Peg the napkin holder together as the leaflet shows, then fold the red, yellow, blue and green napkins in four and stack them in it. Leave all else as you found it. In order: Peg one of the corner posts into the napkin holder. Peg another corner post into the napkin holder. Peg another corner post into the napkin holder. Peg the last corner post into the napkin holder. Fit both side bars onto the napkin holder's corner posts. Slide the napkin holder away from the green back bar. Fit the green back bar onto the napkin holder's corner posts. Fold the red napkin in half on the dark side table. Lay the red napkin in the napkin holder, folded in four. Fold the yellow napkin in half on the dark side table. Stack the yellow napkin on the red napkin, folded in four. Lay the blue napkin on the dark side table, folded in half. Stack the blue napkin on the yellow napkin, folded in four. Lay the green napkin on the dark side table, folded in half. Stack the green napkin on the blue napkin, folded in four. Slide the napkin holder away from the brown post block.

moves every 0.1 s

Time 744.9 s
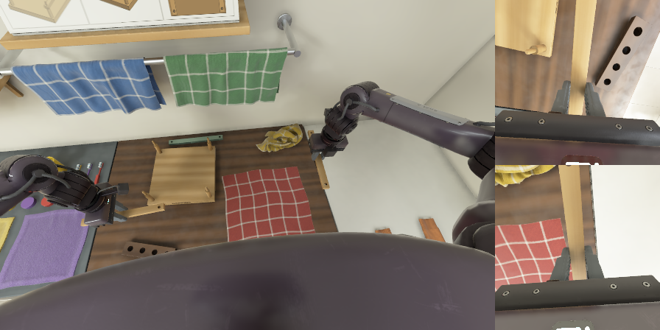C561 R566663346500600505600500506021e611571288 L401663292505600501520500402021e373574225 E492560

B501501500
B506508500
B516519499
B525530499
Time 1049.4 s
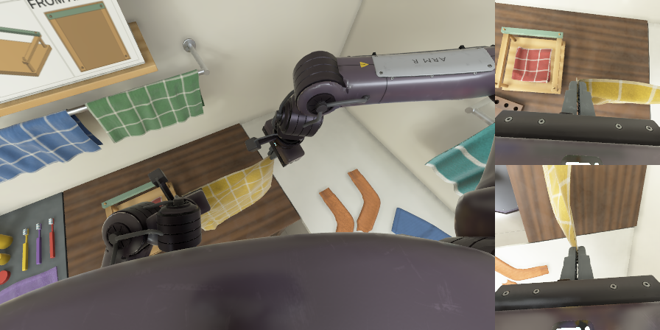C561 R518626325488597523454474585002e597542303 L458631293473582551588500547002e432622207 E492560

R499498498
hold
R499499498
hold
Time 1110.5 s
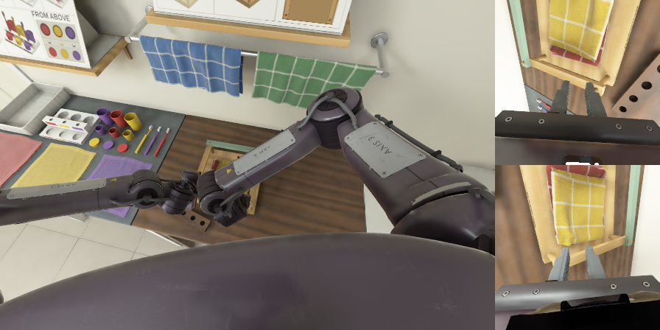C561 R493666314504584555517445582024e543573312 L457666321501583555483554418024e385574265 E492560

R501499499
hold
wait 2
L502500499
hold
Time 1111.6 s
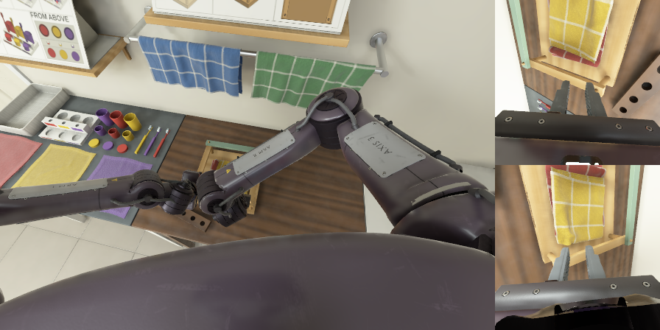C561 R492666314504584555517445582024e542574312 L457666321501584555482554418024e384574265 E492560

L498500499 B504530475
B505539468
B506546463
B507550459
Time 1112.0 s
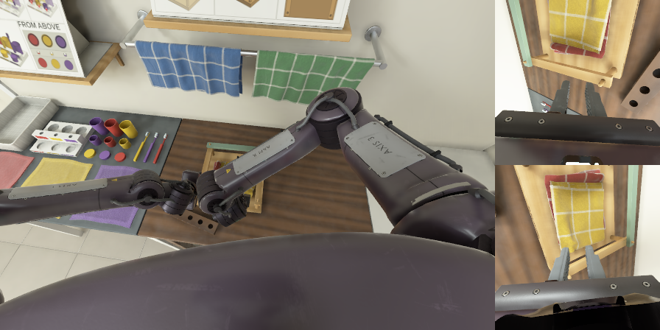C561 R492666314504584555517445582024e541574311 L457666321501584555483554418024e382574267 E492560

B508553456
B508554455
B508553456
B507549458
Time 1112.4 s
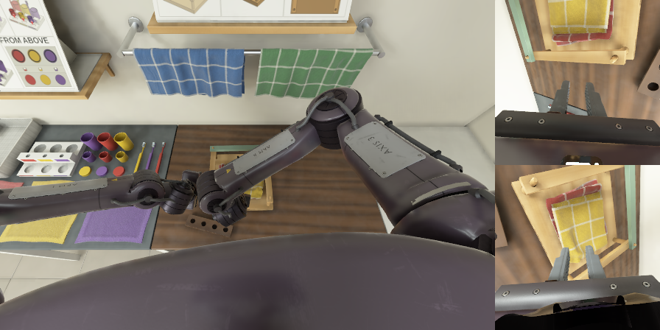C561 R493666314505584555517445582024e543574312 L457666321501584555483554418024e385574266 E492560

B506544463
B505537469
B504529476
B502519484
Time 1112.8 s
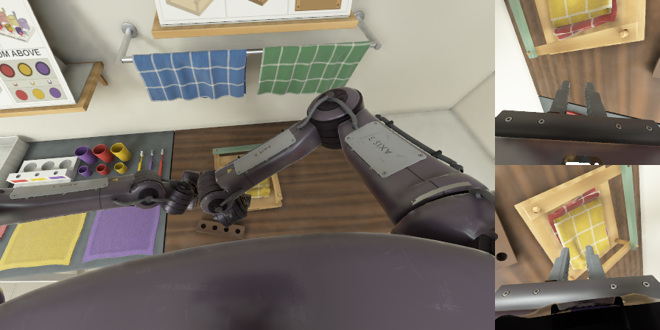C561 R494666314505584555517445582024e545573312 L458666321501584555483554418024e387575266 E492560

B501508493
hold
hold
hold
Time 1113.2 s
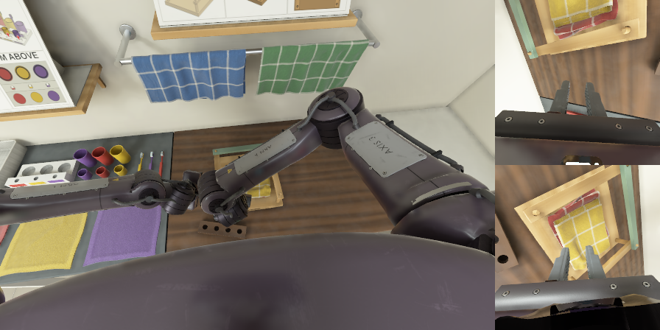C561 R493666314504584555517445582024e543573312 L458666321501584555482554418024e385575266 E492560

hold
hold
hold
hold
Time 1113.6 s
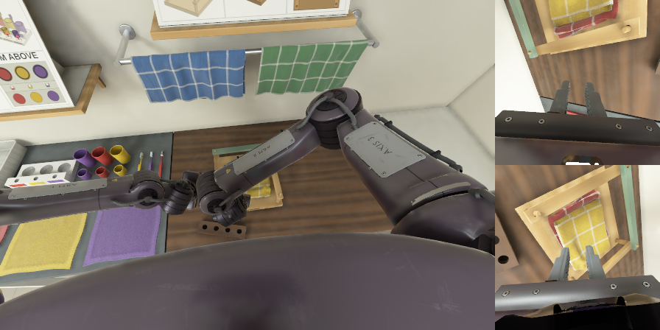C561 R493666314505584555517445582024e543574312 L457666321501584555483554418024e385574265 E492560

hold
R502499499
L501499499
R500498499e497496502 Le499503499
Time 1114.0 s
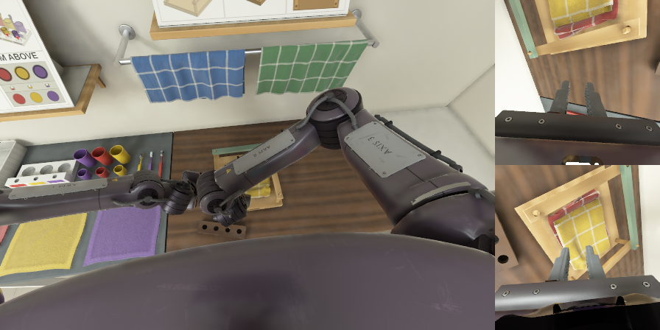C561 R493666314505584555517445582024e543574312 L457666321501584555483554418024e385574265 E492560

Re494494504 Le498507499
Re493493504 Le498510499
Re492492504 L501498500e498511499
Re492492503 L501498499e498513499
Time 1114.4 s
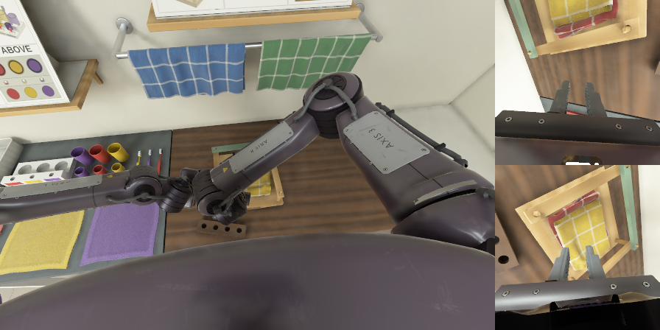C561 R492662314504584555517445582024e540566313 L457662321501584555483554418024e384574265 E492560

Re493493503 Le498515500
Re494494502 Le499515501
Re496495501 Le500515502
Re497497500 Le500515503
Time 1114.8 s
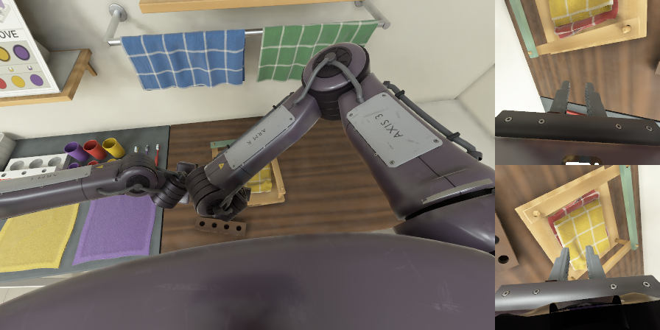C561 R493652314504584555517445582024e536554314 L457652321501583555483554418024e383571264 E492560

Re498498500 L501500499e500514503
R501500499e499498500 Le501511503
Re500499500 Le501508503
hold
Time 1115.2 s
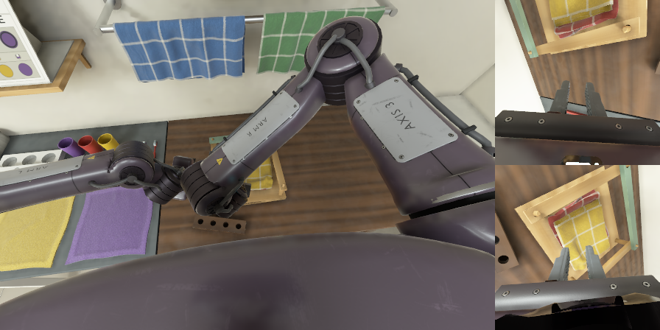C561 R492645314504584555517445582024e535547314 L457646321501583555483554418024e383569265 E492560

Re501500500 L502500499e501504502
hold
L501500499
hold
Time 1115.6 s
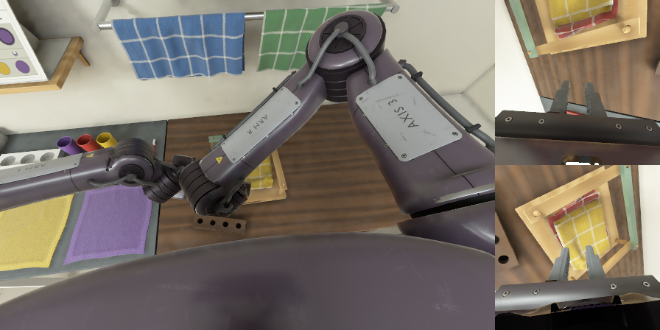C561 R492644314505584555517445582024e535545314 L457644321501583555483554418024e383569266 E492560

hold
R502497503503498501500e502493500 L498497501502501499500
R503494508506495502500e501486499 L495494504505502497500
R504490512509492503500e501480498 L491490506508503496500
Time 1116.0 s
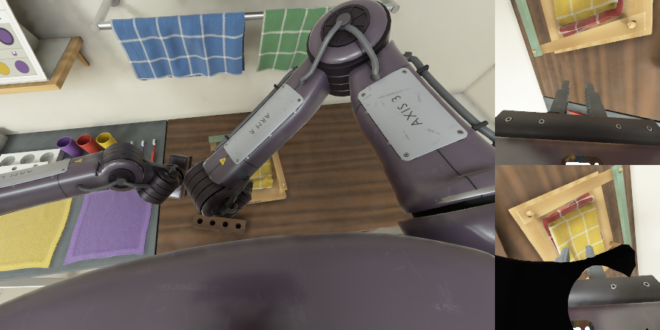C561 R493642316500580560514441579024e535542313 L455643322504581559483559421024e380567261 E492560

R505487515511490503500e501477497 L488487507510504495503
R505486517511489504500e506479498 L487485508511505494500
R506486517511489504500 L487485509512505494500
R506486517512489504500 L487485509512505495500
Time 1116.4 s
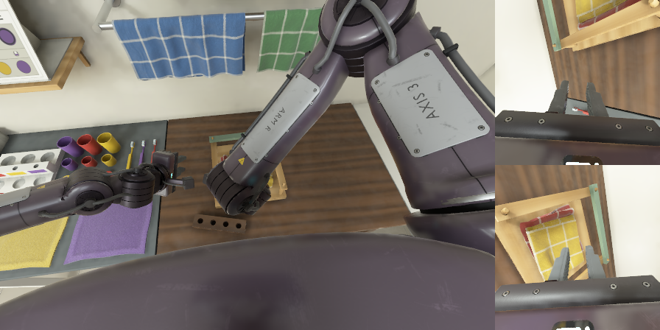C561 R495637325485568571505429570024e537534313 L449637327515569570483572433027e373563245 E492560

R506487517512489504503 L487485509511505495500
R505486517511489504500 L487485509511505494500
R505486515511490504500 L487486508511504494500
R504491508507494502500e517491500 L492491503507502497500
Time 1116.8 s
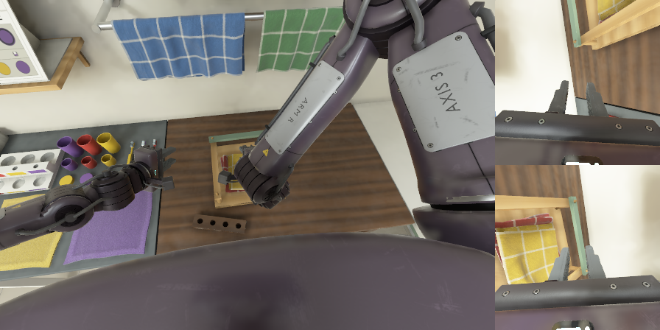C561 R497631332470555578499418557025e542527312 L443631330525556579485583446027e370560233 E492560

Re532509507 L498497500
Re539518508
Re537519505
Re532517502
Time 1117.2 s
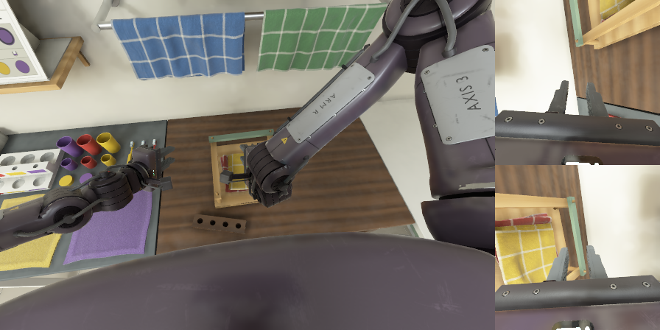C561 R497631332470555578499418557027e558534315 L443631330525556579485583446027e370559232 E492560

Re529516501
Re527515499
Re524512497
Re521510496
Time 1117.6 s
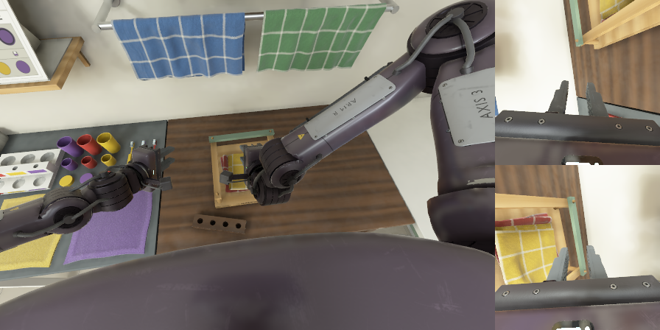C561 R497631332470555578499418557027e572542315 L443631330525556579485583446027e370559232 E492560

Re518508496
Re517508496
Re515508495
Re514508496
